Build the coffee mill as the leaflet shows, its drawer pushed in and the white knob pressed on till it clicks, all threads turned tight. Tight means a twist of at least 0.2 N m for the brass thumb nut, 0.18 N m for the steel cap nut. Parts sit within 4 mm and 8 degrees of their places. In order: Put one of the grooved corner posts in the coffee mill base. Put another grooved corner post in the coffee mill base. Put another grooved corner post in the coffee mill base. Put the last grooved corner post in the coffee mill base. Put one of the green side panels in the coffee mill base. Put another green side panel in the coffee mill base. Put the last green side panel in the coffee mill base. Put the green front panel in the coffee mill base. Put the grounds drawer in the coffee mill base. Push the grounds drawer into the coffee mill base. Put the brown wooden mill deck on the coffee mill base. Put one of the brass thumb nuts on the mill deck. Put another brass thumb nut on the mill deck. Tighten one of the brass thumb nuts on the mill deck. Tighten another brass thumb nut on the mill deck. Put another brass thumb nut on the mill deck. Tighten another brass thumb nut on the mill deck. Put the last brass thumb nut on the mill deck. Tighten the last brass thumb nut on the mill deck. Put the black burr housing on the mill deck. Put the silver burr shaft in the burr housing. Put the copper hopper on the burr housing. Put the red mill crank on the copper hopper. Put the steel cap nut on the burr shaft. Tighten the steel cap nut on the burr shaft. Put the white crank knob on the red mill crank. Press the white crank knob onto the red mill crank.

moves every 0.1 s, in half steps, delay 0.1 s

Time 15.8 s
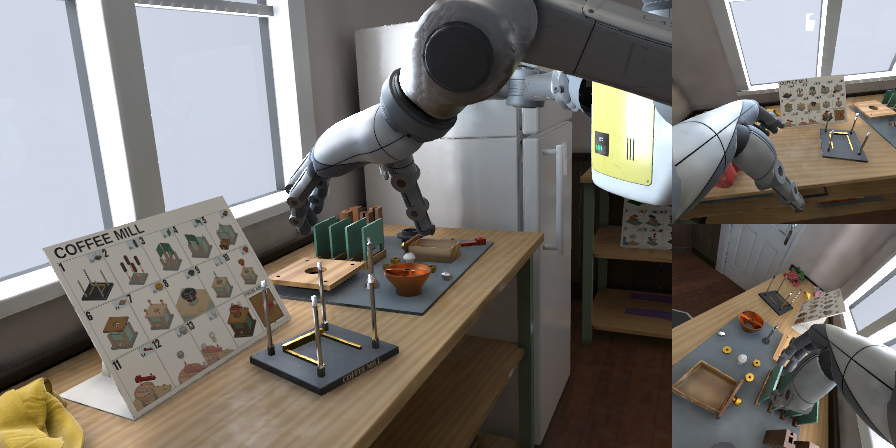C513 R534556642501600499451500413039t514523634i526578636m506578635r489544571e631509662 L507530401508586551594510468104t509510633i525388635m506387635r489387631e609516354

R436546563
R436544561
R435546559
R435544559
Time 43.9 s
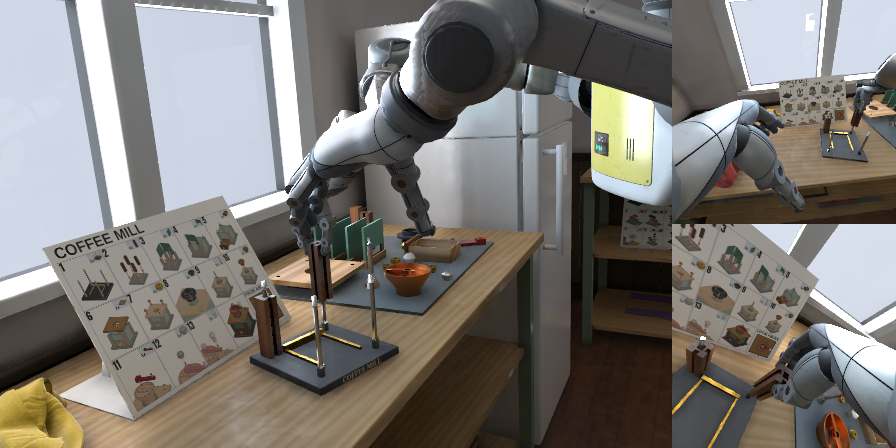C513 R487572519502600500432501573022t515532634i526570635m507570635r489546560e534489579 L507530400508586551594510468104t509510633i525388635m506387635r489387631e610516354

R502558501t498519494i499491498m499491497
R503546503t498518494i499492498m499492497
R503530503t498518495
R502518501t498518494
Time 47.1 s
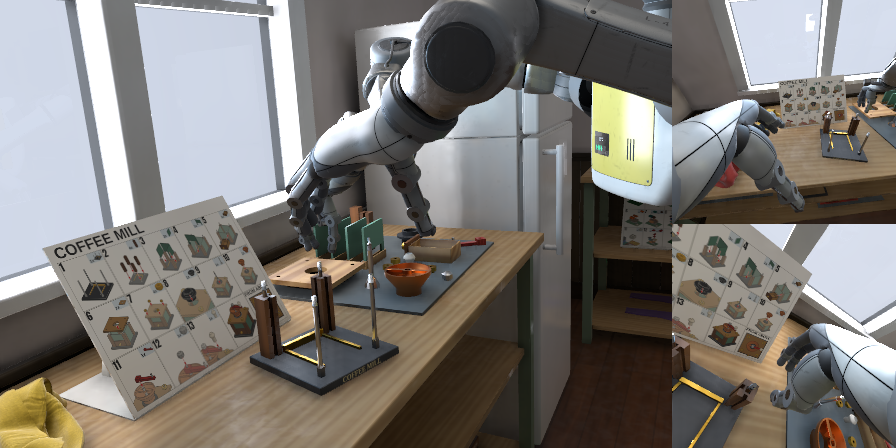C513 R489571531501600500430501572039t514523634i526578635m507578635r489543571e536488591 L507530400508586551594510468104t509510633i525388635m506387635r489387631e610516354

R516504614500494500500
R518504613500494500500e548492593
R518502611500494500500e553488587
R518504611499494498500e558490584
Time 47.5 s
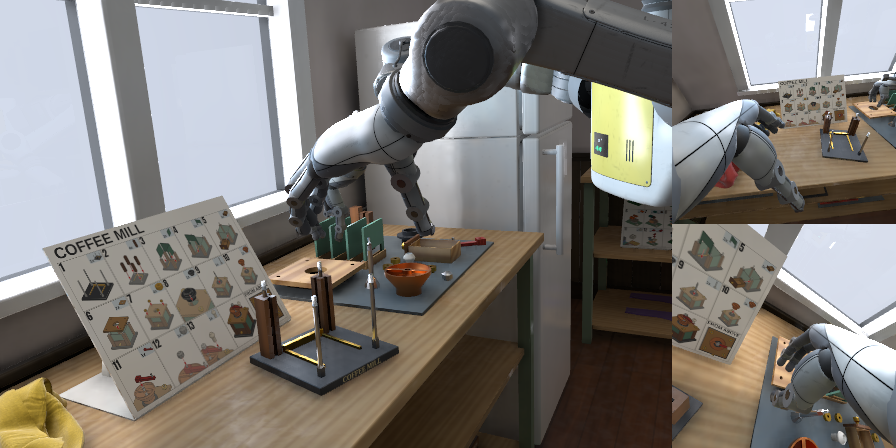C513 R492572555501600500427501569039t514523634i526578635m507578635r489543571e546487613 L507530400508586551594510468104t509510633i525388635m506387635r489387631e610516354

R518504611499494498500e560498577
R516504612500494500500e566496575
R518504611501494502500e568496569
R518504613501496502500e571496564
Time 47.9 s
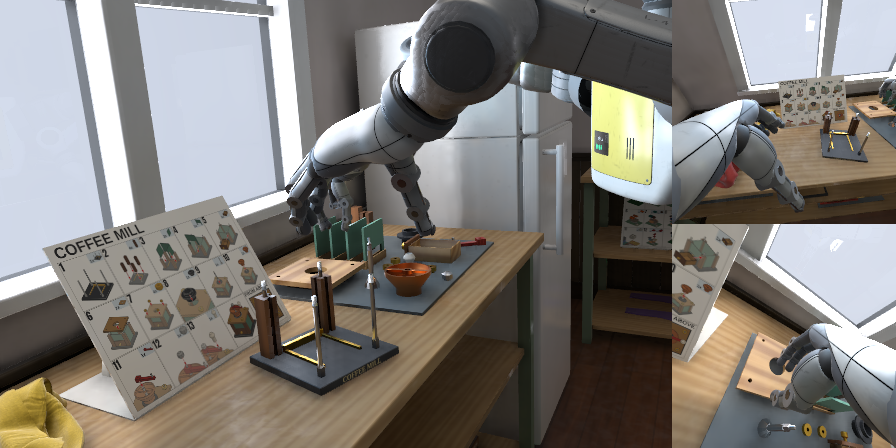C513 R495573578501600499424501565039t514523634i526578635m507578635r489543571e560485631 L507530400508586551594510468104t509510633i525388635m506387635r489387631e610516354

R518502611500496500500e571496557
R518504611500494500500e572496551
R516502612500494500500e573496547
R516502612500494500500e571496541
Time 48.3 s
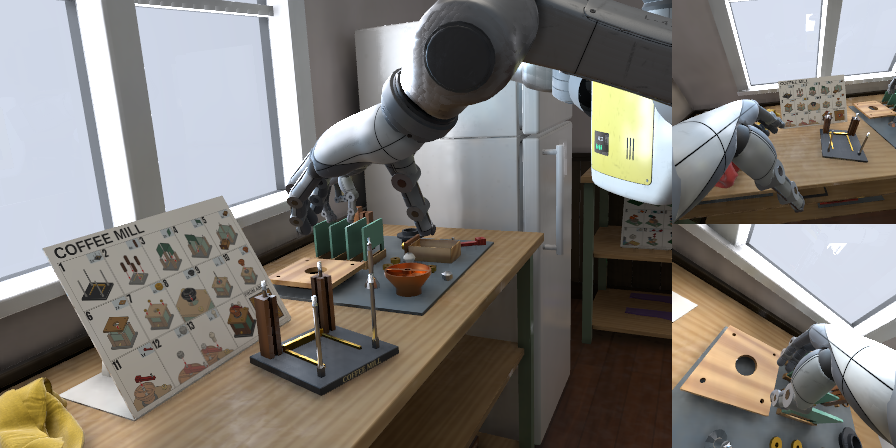C513 R499574602501600500421501562039t514523634i526578635m507578635r489543571e576484644 L507530400508586551594510468104t509510633i525388635m506387635r489387631e610516354

R518504611501494502500e567494534
R518504611501494502500
R518502611
R515502610501496502500
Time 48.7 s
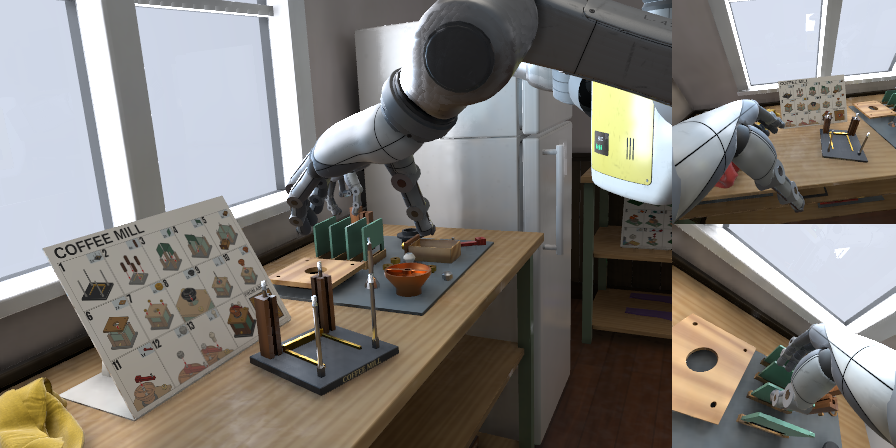C513 R502575626501600500418501558039t514523634i526578635m507578635r489543571e592483652 L507530401508586551594510468104t509510633i525388635m506387635r489387631e610516354

R515504610501494502500
R517502609500494500500
R518502611500494500500
R517502609501494502500e522494504
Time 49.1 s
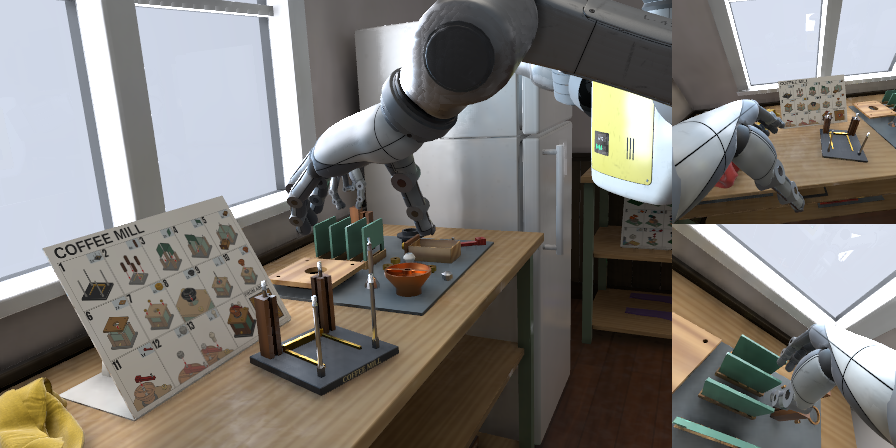C513 R505576650501600500416501554039t514523634i526578635m507578635r489543571e603482656 L507530401508586551594510468104t509510633i525388635m506387635r489387631e610516354

R517502609501494502500
R517500609501494502500
R516504597501496502500
R513508577
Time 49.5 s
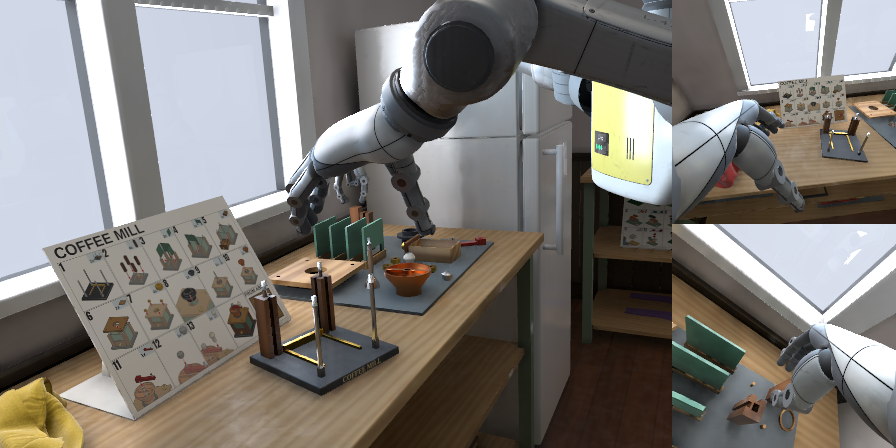C513 R508577674501600499413501550039t514523634i526578635m507578635r489543571e607481657 L507530401508586551594510468104t509510633i525388635m506387635r489387631e610516354

R507508548502498501500
R503502520
hold
hold
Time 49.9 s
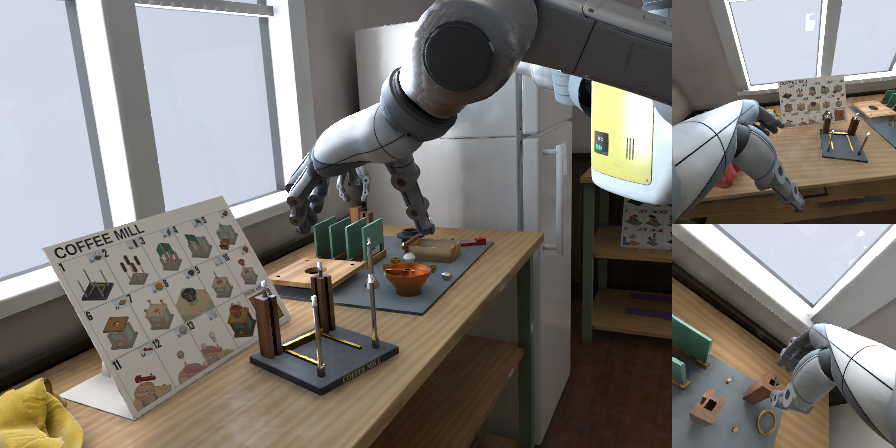C513 R509579686500600500413500549039t514523634i526578635m507578635r489543571e607482657 L507530401508586551594510468104t509510633i525388635m506387635r489387631e610516354

R501498498500500500500
R502498499
hold
hold
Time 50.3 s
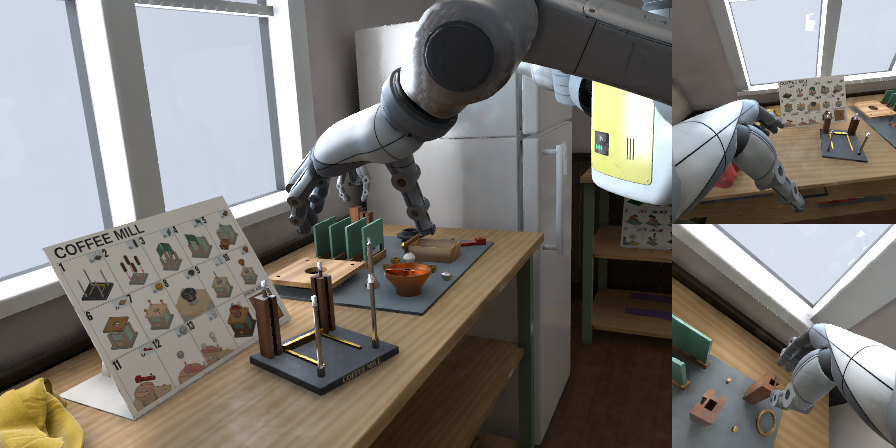C513 R509578686500600500413500549039t514523634i526578635m507578635r489543571e607482657 L507530401508586551594510468104t509510633i525388635m506387635r489387631e610516354

hold
hold
R503498495
hold
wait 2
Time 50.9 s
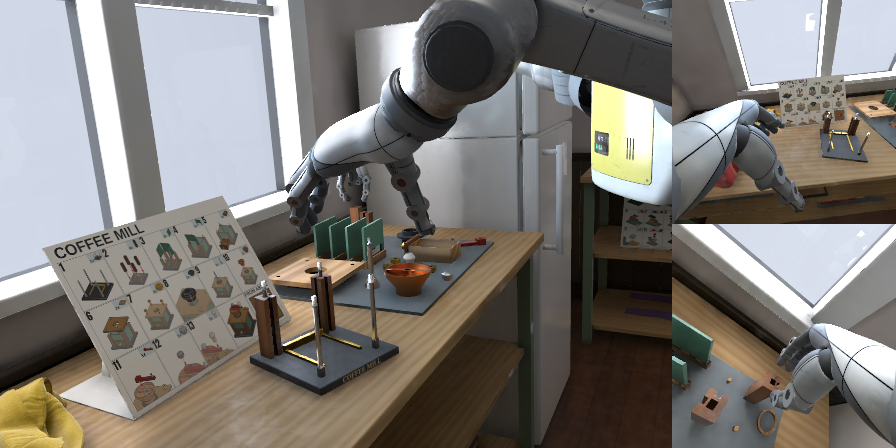C513 R510578685500600500413500549039t514523634i526578635m507578635r489543571e607482657 L507530401508586551594510468104t509510633i525388635m506387635r489387631e610516354

R501516498
R503534495
R502540493
R501536496
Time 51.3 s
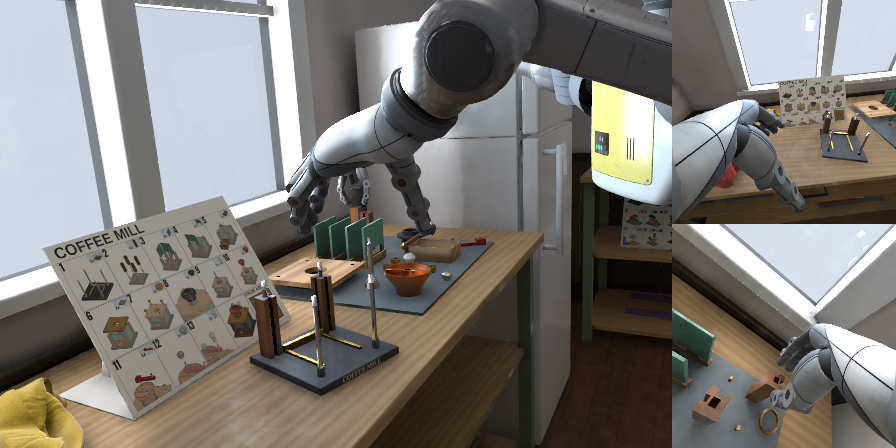C513 R510582685500600500413500549039t514523634i526578635m507578635r489543571e606484657 L507530401508586551594510468104t509510633i525388635m506387635r489387631e610516354

R503522497500500500500
R503508497
R501498498
hold
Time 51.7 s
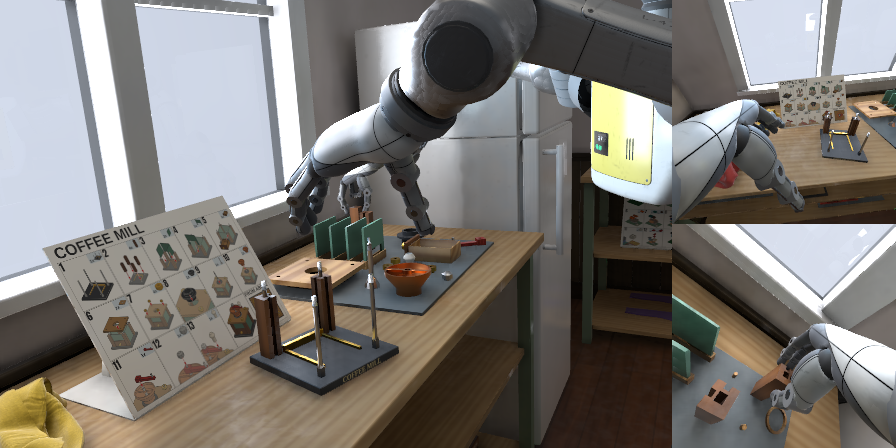C513 R510588684500600500413500549039t514523634i526578635m507578635r489543571e604487657 L507530401508586551594510468104t509510633i525388635m506387635r489387631e610516354

Rt500501500i500499500m500499500
Rt501504500i500496500m500495500
hold
Rt501504500i500496500m500495500
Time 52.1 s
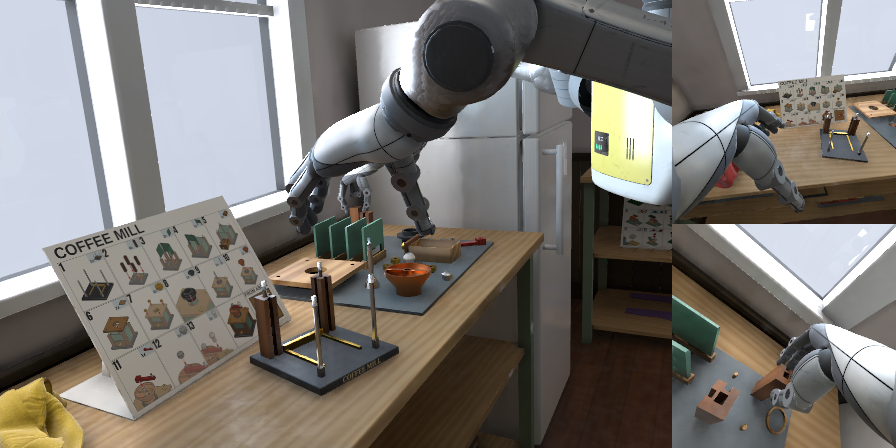C513 R510587684500600500413500549034t514525634i526576635m507575635r489543571e604487657 L507530401508586551594510468104t509510633i525388635m506387635r489387631e610516354

Rt500503500i500496500m500495500
Ri500496500m500495500
Rt500503500i500495500m500495500
Rt500499500i500495500m500501500
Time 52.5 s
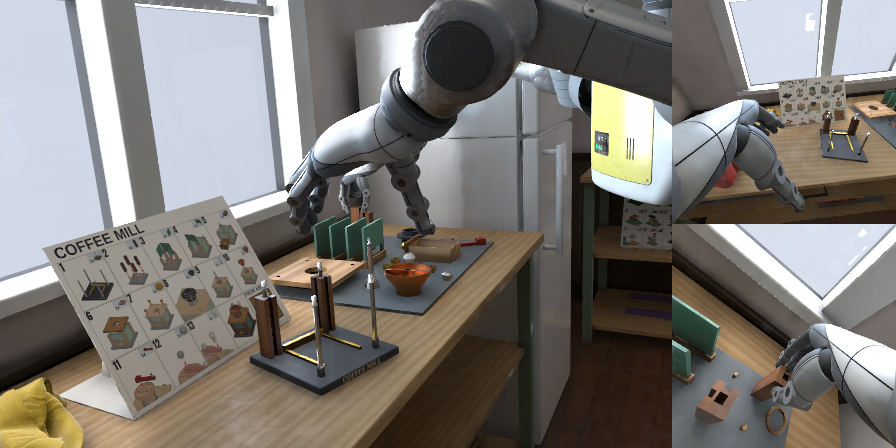C513 R510587684500600500413500549026t515528634i526571635m507570635r489543571e604487657 L507530401508586551594510468104t509510633i525388635m506387635r489387631e610516354

Rt500501500i499500500m500499500
Rt501512498i499496499m500494498r500501499
Rt502523494i499491497m500489496r500500497
Rt503528490i498487495m499486494r500500497
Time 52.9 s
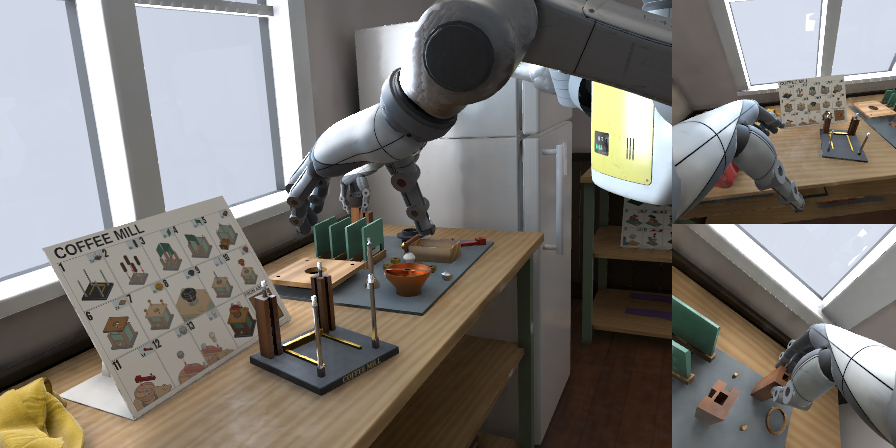C513 R510587684500600500413500549024t515529634i525570636m507569635r489544570e604487657 L507530401508586551594510468104t509510633i525388635m506387635r489387631e610516354

R502494499t502527491r500500497
R502472499t503527491i498485496m499484494r500500497
R501446498t502527491i499485496r500500497
R500420485t502527491r500500497
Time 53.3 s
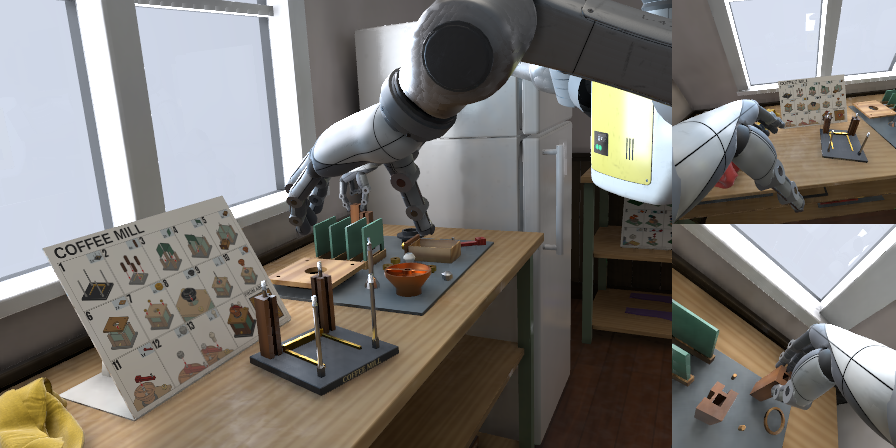C513 R509584684500600500413500549022t515530634i525569635m507568636r489543566e605486657 L507530401508586551594510468104t509510633i525388635m506387635r489387631e610516354

R500404469t502528490r500501497
R499402451499502498500t502528490m499485493r500501497
R494410433t502528490
R493426421500504500500t502528490r500501498
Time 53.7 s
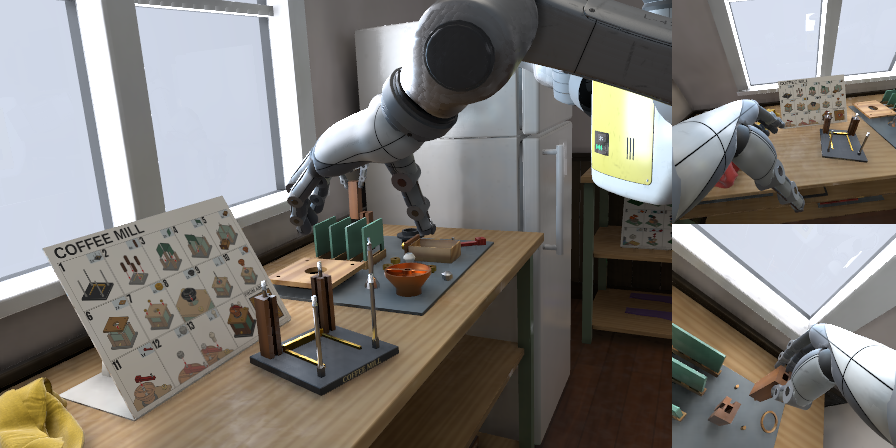C513 R509565677500600500413500549022t515530634i526568636m507568636r489544562e612479657 L507530401508586551594510468104t509510633i525388635m506387635r489387631e610516354

R491440411500504500500t502528490e501484496
R490462401499504498500t502528490r500501499e486486493
R490480393499504498500t503528490r500502499e471492493
R489492389t503528490e461496492
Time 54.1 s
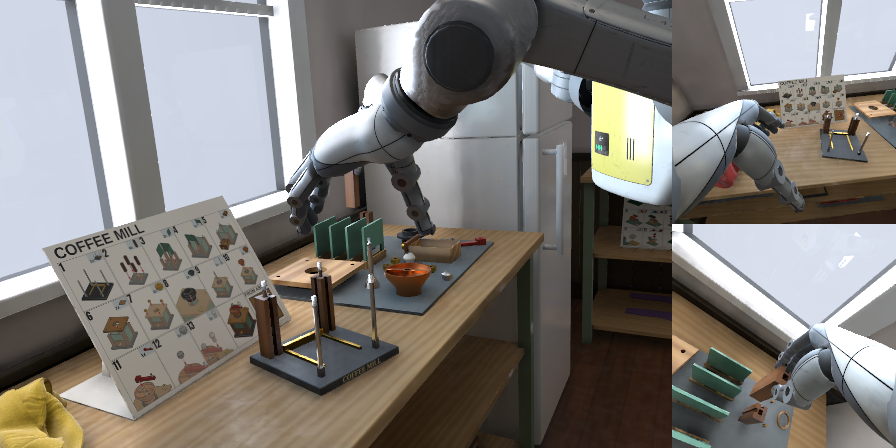C513 R507554657500600500415500552022t515530634i526568636m507568636r489546561e614475656 L507530401508586551594510468104t509510633i525388635m506387635r489387631e610516354

R489492389500504500500t503528490
R489492389498504501500t503528490
R491492391498504501500t503528490
R491492389500504500500t503528490
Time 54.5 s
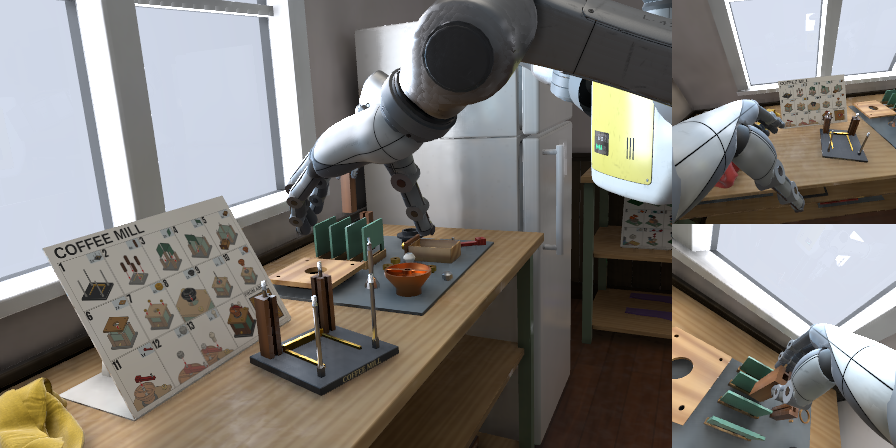C513 R504553633500600500416500555022t515530634i526568636m507568636r489547560e606475655 L507530401508586551594510468104t509510633i525388635m506387635r489387631e610516354

R489492389499504498500t503528490e429490474
R489492391499504498500t503528490e423490467
R489490391500504500500t503528490e424490465
R489490391500504500500t503528490e420490457
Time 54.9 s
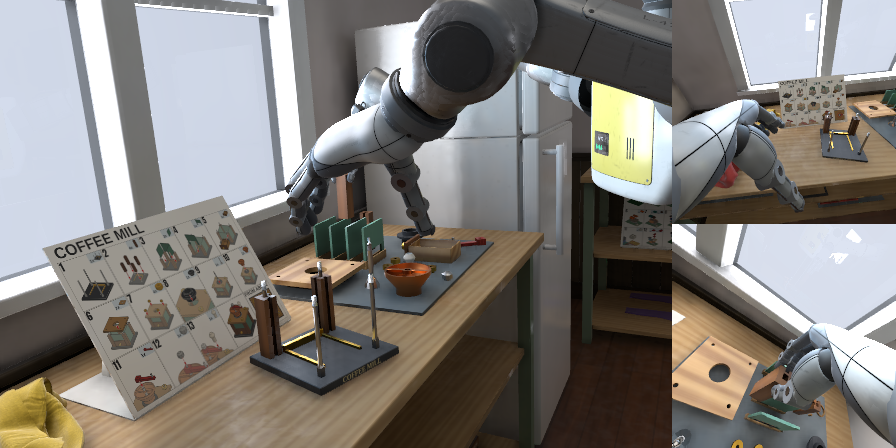C513 R501551609500600500418500557022t515530634i526568636m507568636r489547560e592473649 L507530401508586551594510468104t509510633i525388635m506387635r489387631e610516354

R489490391500504500500t503528490e416490448
R491492391500504500500t503528490e416492444
R491492391498504499500t503528490e416492434
R489492391498504499500t503528490e419492429
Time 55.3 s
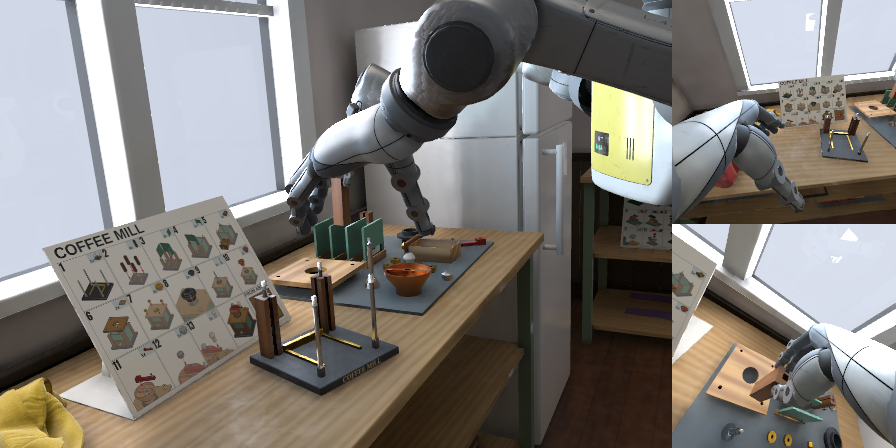C513 R499550585500600500420500560022t515530634i526568636m507568636r489547560e575471639 L507530400508586551594510468104t509510633i525388635m506387635r489387631e610516354

R490490393500504500500t503528490e421494422
R492492392500504500500t503528490e426494417
R492492392500504500500t503528490e431494413
R489490391500504500500t503528490e436494410
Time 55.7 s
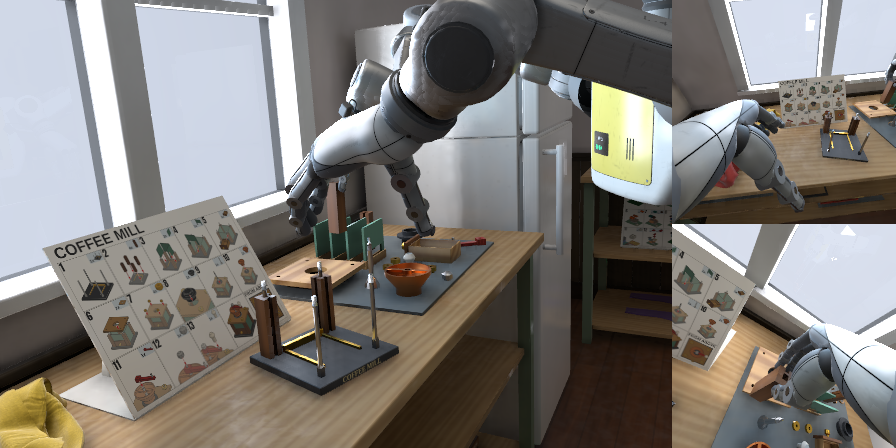C513 R496548562500600500422500563022t515530634i526568636m507568636r489547560e558469623 L507530400508586551594510468104t509510633i525388635m506387635r489387631e610516354

R490490393498504501500t503528490e441498404
R490492393498504501500t503528490e449496402
R492492392500504500500t503528490
R492490392500504500500t503528490
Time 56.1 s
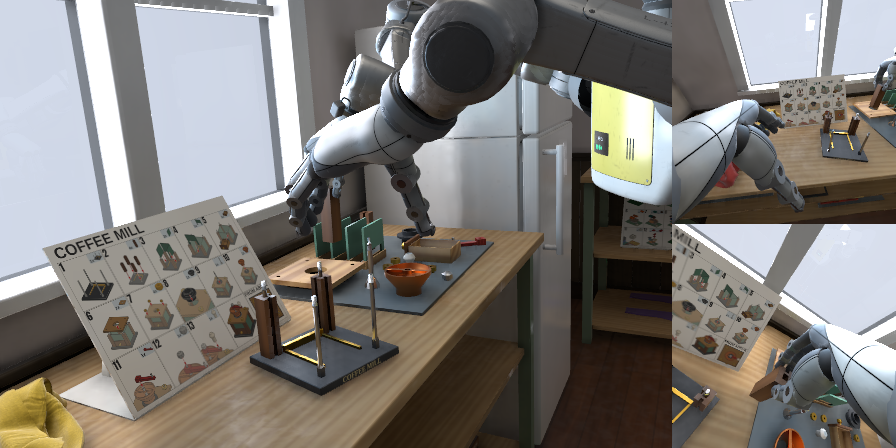C513 R493547538500600500424500565022t515530634i526568636m507568636r489547560e546468603 L507530400508586551594510468104t509510633i525388635m506387635r489387631e610516354

R490490393499504502500t503528490
R490494393499504502500t503528490
R490494393500504500500t503528490e478508388
R492494394500504500500t503528490e485510390
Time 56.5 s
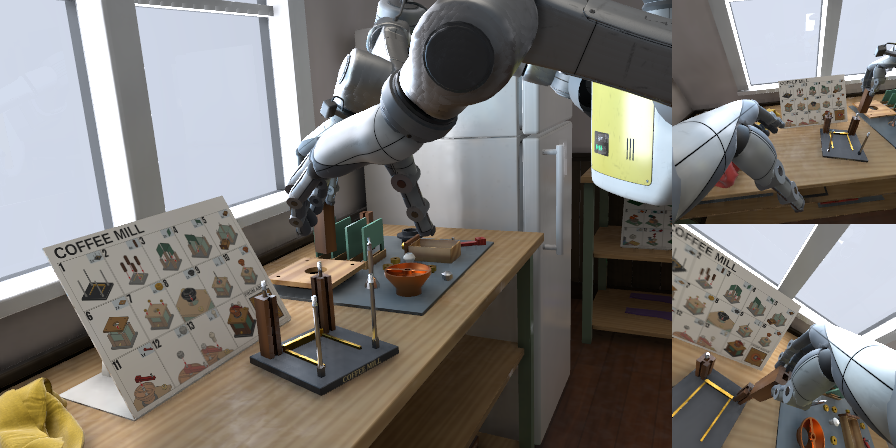C513 R491546514500600500427500568022t515530634i526568636m507568636r489547560e538469581 L507530400508586551594510468104t509510633i525388635m506387635r489387631e610516354

R492494392499504502500t503528490e491514389
R492496392499504502500t503528490e496520387
R490496395t503528490e503524387
R490496395498504501500t503528490e510528383
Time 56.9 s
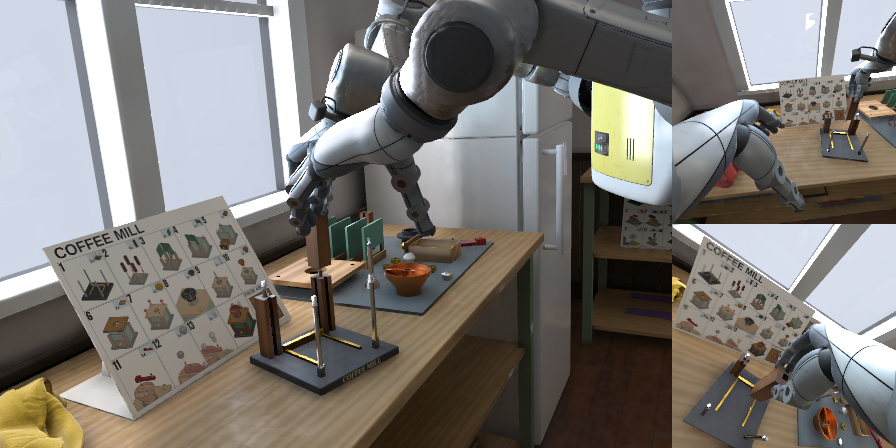C513 R488545490501600500429500570022t515530634i526568636m507568636r489547560e536471557 L507530400508586551594510468104t509510633i525388635m506387635r489387631e610516354

R490500403t503528490e515532386
R494514433499502502500t503528490
R498526469t503528490
R500520494t503528490i497486495
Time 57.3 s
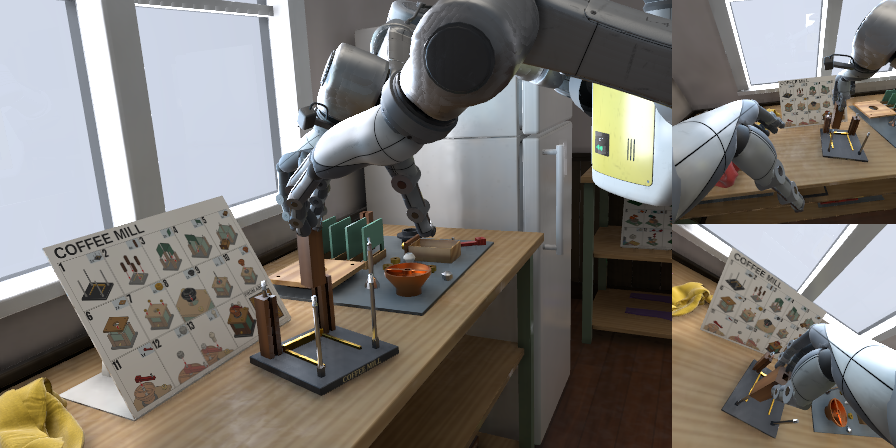C513 R486547472501600500430500572022t515530634i526568636m507568636r489547560e539477536 L507530400508586551594510468104t509510633i525388635m506387635r489387631e610516354

Rt503528490
Rt503528490
Rt503528490
Rt503528490
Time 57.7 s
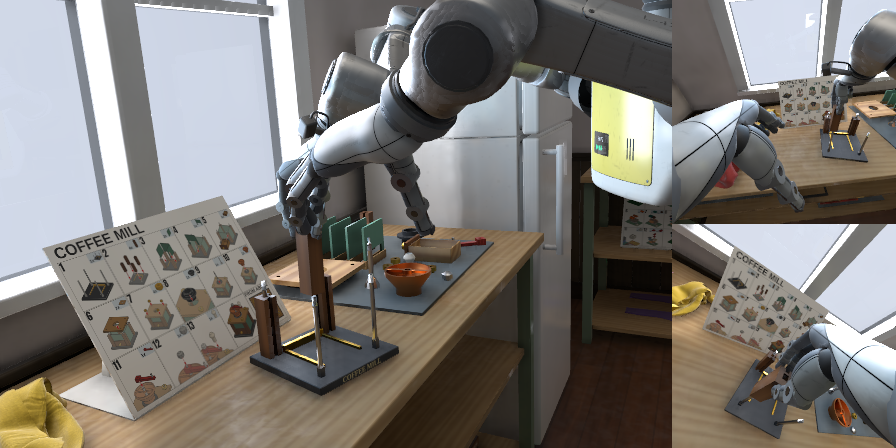C513 R486549472500600500430500572022t515530634i525569635m507568636r489547560e539479534 L507530401508586551594510468104t509510633i525388635m506387635r489387631e610516354

Rt503528490
R502498506t503528490
R502498508t503528490
Rt503528490
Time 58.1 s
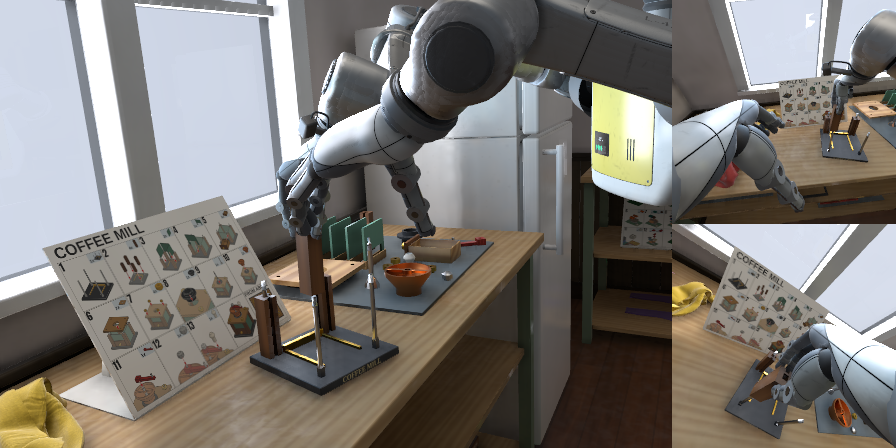C513 R486549472500600500430500572022t515530634i525569635m507568636r489547560e539479535 L507530400508586551594510468104t509510633i525388635m506387635r489387631e610516354

R503496503t503528490
Rt503528490
Rt503528490
R503498503499500498500t503528490
R501500504499500496500t503528490
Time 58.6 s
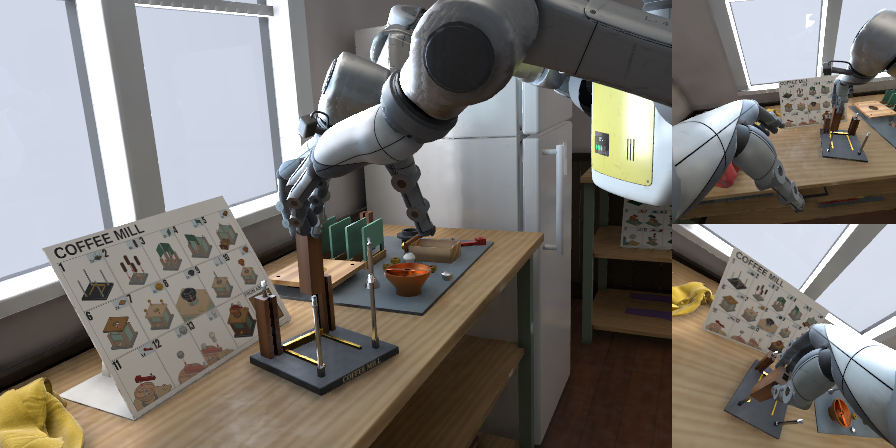C513 R486549472500600500430500572022t515530634i525569635m507568636r489547560e539479535 L507530400508586551594510468104t509510633i525388635m506387635r489387631e610516354

R501502504499498496500t502528490
R503504503t502528490
R503502503t502528490
Rt502528490
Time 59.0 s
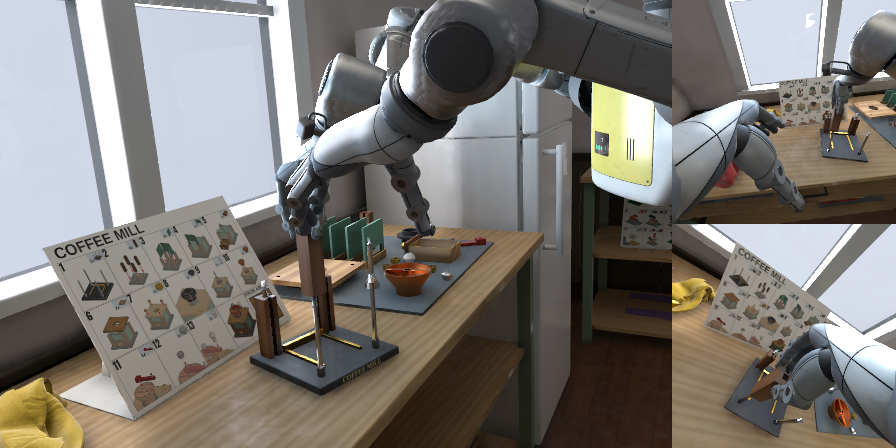C513 R486550472502600499430502571022t515530634i525568635m507568636r489547560e539480535 L507530400508586551594510468104t509510633i525388635m506387635r489387631e610516354

Rt502528490
Rt502528490
Rt502528490
Rt502528490
R501500502t502528490
R501502502t502528490
R503506503t502528490
R505506503t502528490
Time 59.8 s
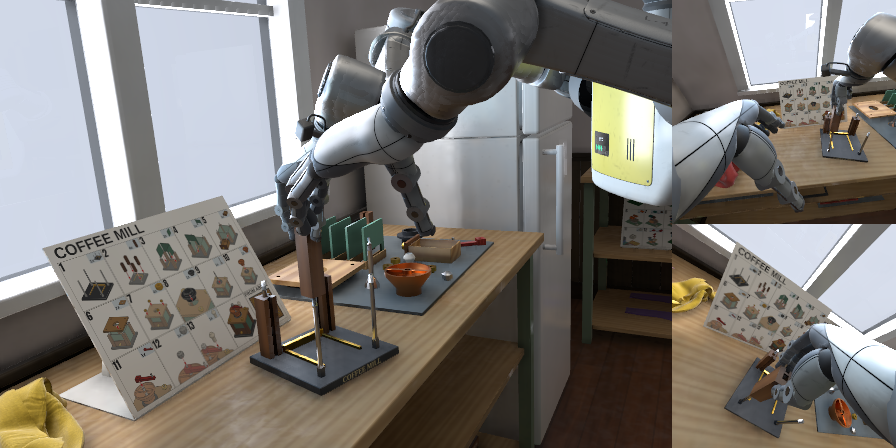C513 R486550472502600499430502571022t515530634i525568635m507568636r489547560e539480535 L507530400508586551594510468104t509510633i525388635m506387635r489387631e610516354

R503506503t502528490
R503506503t502528490
R502506501t502528490
R502504501t502528490
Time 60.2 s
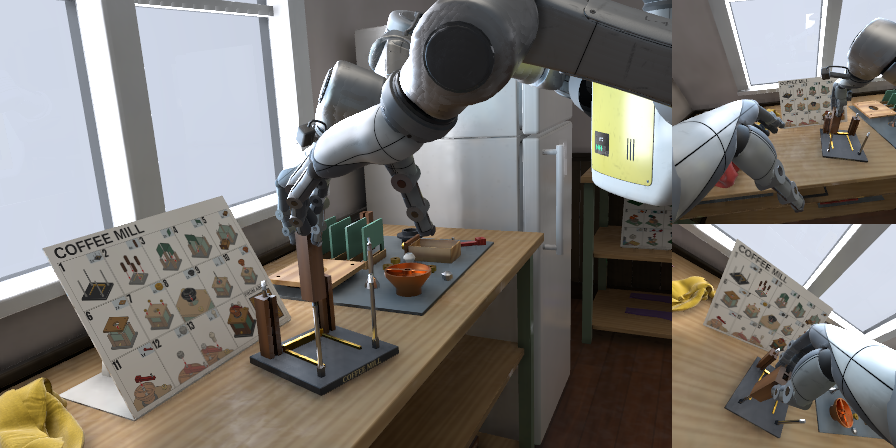C513 R486552472502600499430502571022t515530634i525568635m507568636r489547560e538481535 L507530400508586551594510468104t509510633i525388635m506387635r489387631e610516354

Rt502528490
Rt502528490
Rt502528490
Rt502528490
R503502503t502528490
R503512503t502528490
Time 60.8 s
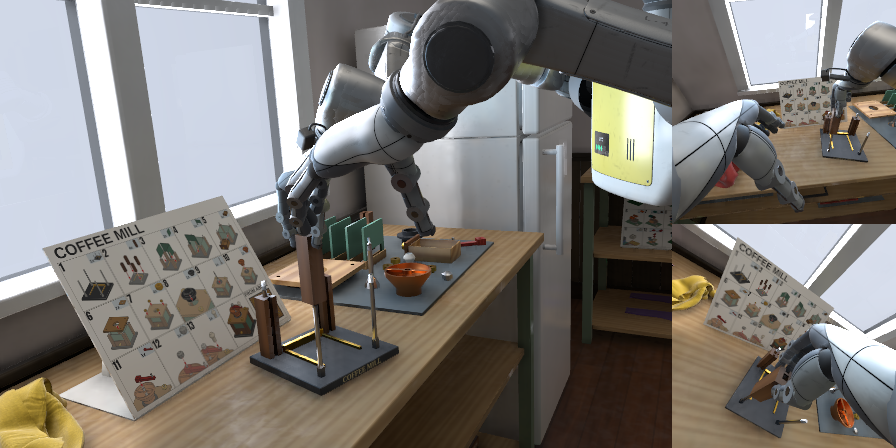C513 R486553472502600499430502571022t515530634i525568635m507568636r489547560e538482535 L507530400508586551594510468104t509510633i525388635m506387635r489387631e610516354

R502526501t502528490i499487495
R502536501t502528490
R503548503t502528490
R503560503t502528490i498487496e501536487
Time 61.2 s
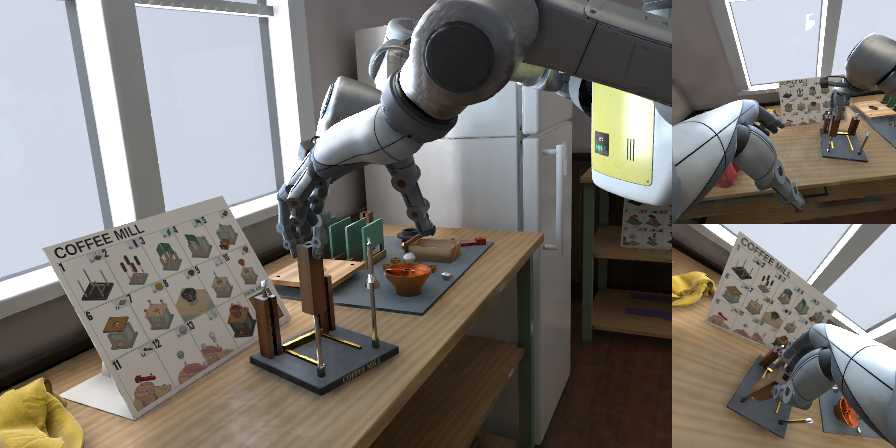C513 R486558472502600499430502571022t515530634i526568635m507568636r489547560e538485535 L507530400508586551594510468104t509510633i525388635m506387635r489387631e610516354

R503568503t502528490
R503572503499500502500t502528490
R503566503t502528490
R503558503t502528490
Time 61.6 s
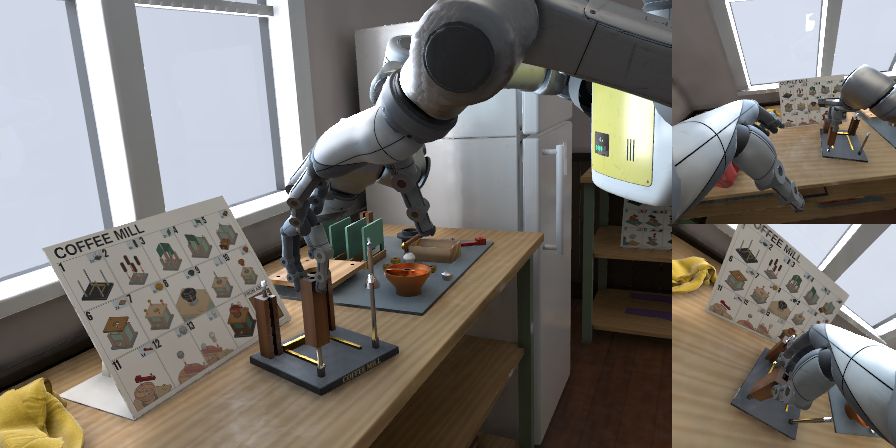C513 R486573472502600499430502571022t515530634i526569635m507568636r489547560e537494533 L507530400508586551594510468104t509510633i525388635m506387635r489387631e610516354

R502544501t502528490
R502530501t502528490
R503520503t502528490
R503512503t502528490
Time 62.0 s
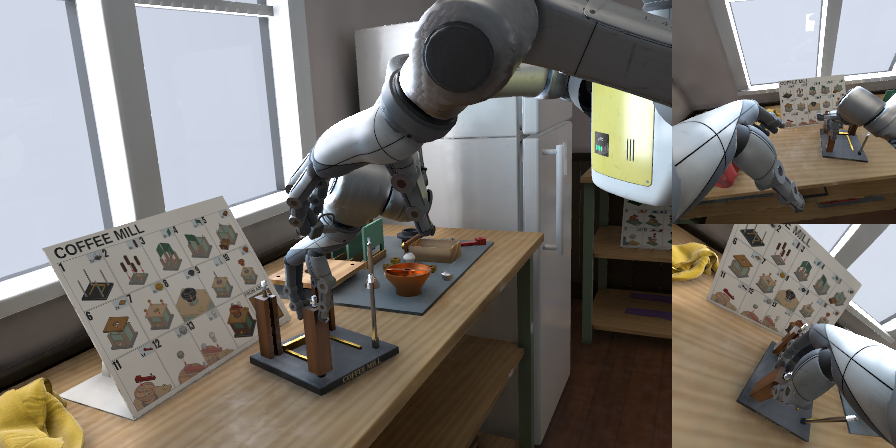C513 R486584472502600499430502571022t515530634i526569635m507568636r489547560e538501532 L507530400508586551594510468104t509510633i525388635m506387635r489387631e610516354

R503506503t502528490
Rt502528490
Rt502528490
Rt502528490
Rt502528490
Rt501514496i499493498m499492497
Rt500501500i500499500m500499500
Rt500499500i500501500m500501500
Ri500501500
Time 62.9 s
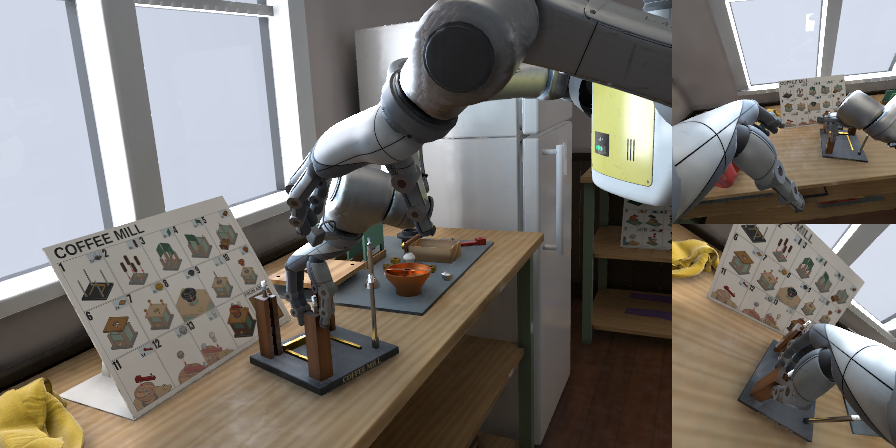C513 R486586472502600499430502571024t515528634i527569635m507569636r489547560e538503532 L507530400508586551594510468104t509510633i525388635m506387635r489387631e610516354

R502500501i500501500m500501500
Rt500500499i500501500m500501500
Rt499496500i500506500m500505500
Rt499493500i499508500m500510499r500498505
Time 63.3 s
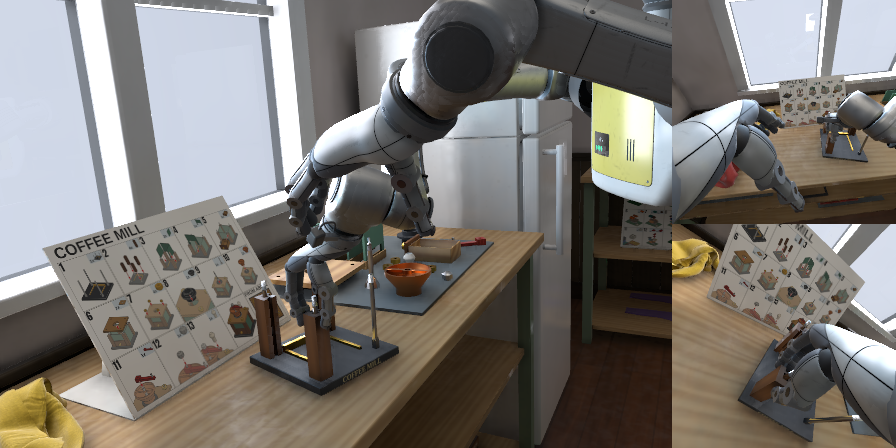C513 R486586472502600499430502571027t515527634i527571636m507571636r489547560e538503532 L507530400508586551594510468104t509510633i525388635m506387635r489387631e610516354

Rt499495500m500507499
Rt500499500r500499506
Rr500499506
Rr500499505
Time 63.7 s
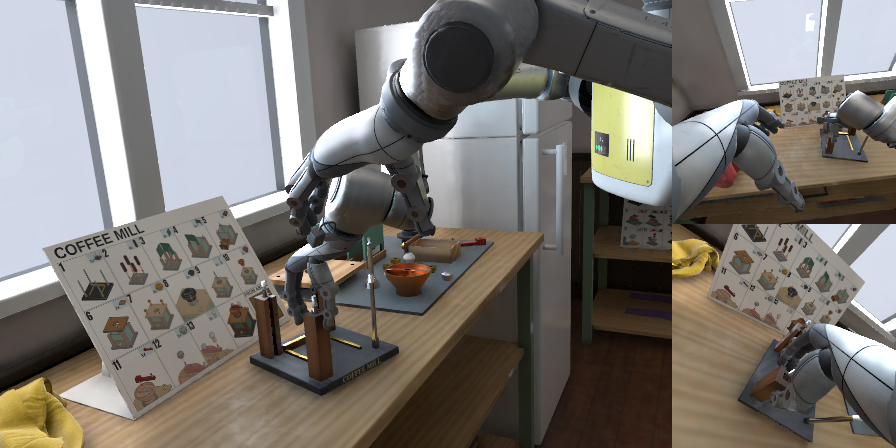C513 R486586472502600499430502571040t514522634i526578636m507579635r489545566e538503532 L507530400508586551594510468104t509510633i525388635m506387635r489387631e610516354

Rr500499504
Rr500499502
hold
hold
R503484503e502488491
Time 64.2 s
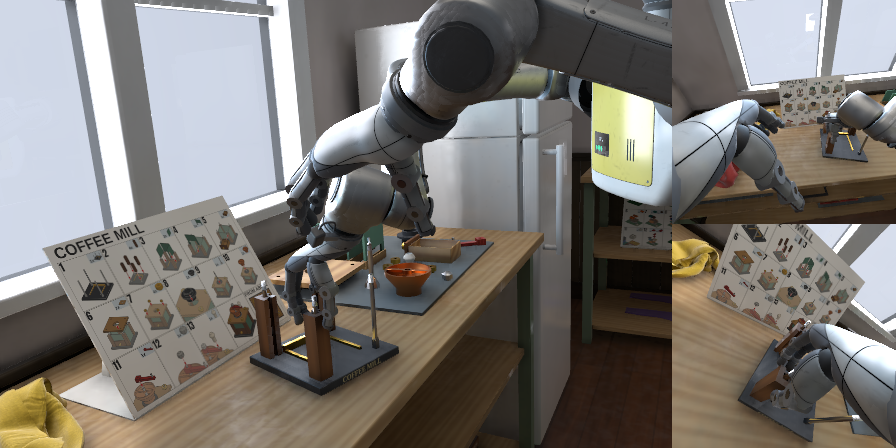C513 R486586472502600499430502571039t514523634i526579636m507579635r489543571e538503532 L507530400508586551594510468104t509510633i525388635m506387635r489387631e610516354

R503458503
R503432512500498500500
R507414527500494500500
R509424556500486500500
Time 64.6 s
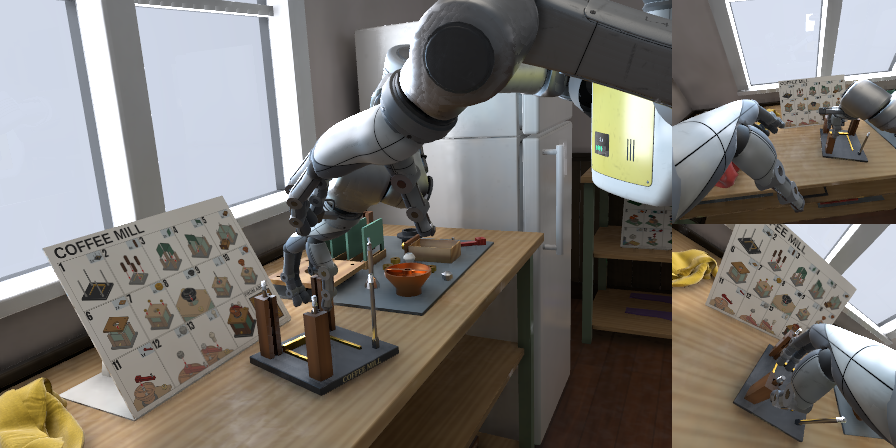C513 R486576474501600499429502570039t514523634i526579636m507579635r489543571e537496533 L507530400508586551594510468104t509510633i525388635m506387635r489387631e610516354

R513458588502476499500e482450602
R517486609501470498500e485460622
R519496617499468498500e493466628
R521498617499470498500e502476630
